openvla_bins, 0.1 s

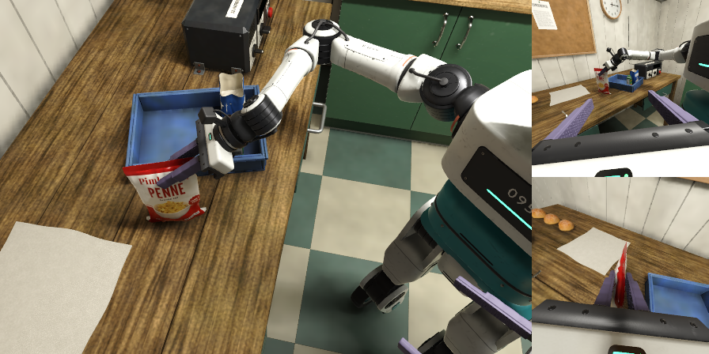R -216 -2 891, -80 45 39, -18 -81 56, 24. L 263 215 648, -64 -52 56, 75 -59 30, 128. Camera 1786, 0 -57 -82

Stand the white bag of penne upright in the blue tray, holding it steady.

128 125 124 128 128 128 0 128 128 128 128 128 128 255
